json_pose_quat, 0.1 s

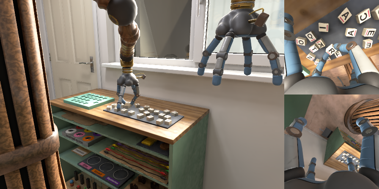R 415 -418 319, 0 0 -100, 0 100 0, 195, tips 0 -110 179, 109 0 179, 0 109 179, -109 0 179. L 535 236 63, 0 0 -100, 47 -88 0, 28, tips 0 23 179, 138 0 164, 0 -25 179, -139 0 163. Base. Camera -180 -648 419, 66 70 -26, 73 -69 -1
{"right": {"position": [0.415, -0.418, 0.319], "rotation": [0.001, 0.000, -1.000, -0.001], "gripper": 0.195, "thumb": [0.000, -0.110, 0.179], "index": [0.109, 0.000, 0.179], "middle": [0.000, 0.109, 0.179], "ring": [-0.109, 0.000, 0.179]}, "left": {"position": [0.535, 0.236, 0.063], "rotation": [0.002, 0.970, 0.243, 0.000], "gripper": 0.028, "thumb": [0.000, 0.023, 0.179], "index": [0.138, 0.000, 0.164], "middle": [0.000, -0.025, 0.179], "ring": [-0.139, 0.000, 0.163]}, "base": [0.000, 0.000, 0.000]}

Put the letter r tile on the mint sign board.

{"right": {"position": [0.416, -0.417, 0.319], "rotation": [0.001, 0.000, -1.000, 0.000]}, "left": {"position": [0.537, 0.272, 0.078], "rotation": [0.001, 0.947, 0.321, -0.001], "gripper": 0.014, "thumb": [0.000, 0.020, 0.178], "index": [0.136, 0.000, 0.166], "middle": [0.000, -0.019, 0.177], "ring": [-0.136, 0.000, 0.165]}}
